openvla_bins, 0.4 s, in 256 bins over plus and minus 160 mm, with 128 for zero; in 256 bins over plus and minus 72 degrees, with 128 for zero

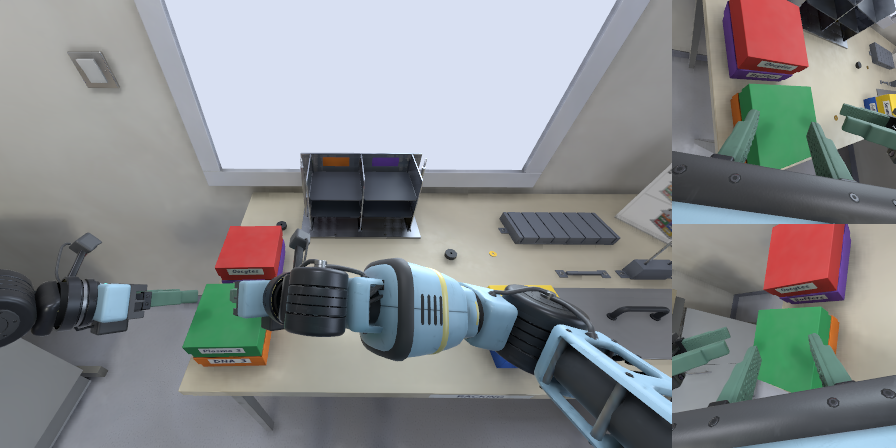R -145 124 473, -59 17 79, 81 10 58, 55. L -275 127 473, 57 15 81, 82 -11 -56, 55. Base. Head 0 44. Camera 592, 0 -72 -70

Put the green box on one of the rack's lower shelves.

128 128 128 128 128 128 127 128 128 128 128 128 128 127 97 129 128 128 128
